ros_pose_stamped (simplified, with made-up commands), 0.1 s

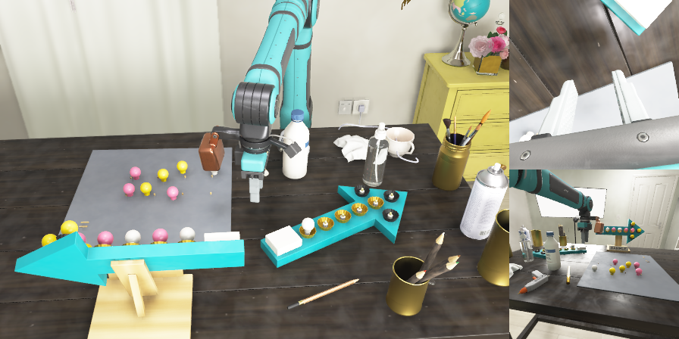R 717 77 111, 0 1 -100, 98 18 0, 40. Camera 1551 368 834, -75 -27 -60, -33 94 0
pose: {position: {x: 0.7166, y: 0.0771, z: 0.1110}, orientation: {x: -0.640, y: -0.768, z: -0.003, w: 0.002}}
gripper: {position: 0.0397}

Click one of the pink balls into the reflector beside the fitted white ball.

pose: {position: {x: 0.7098, y: 0.0006, z: 0.1061}, orientation: {x: -0.640, y: -0.768, z: 0.000, w: 0.000}}
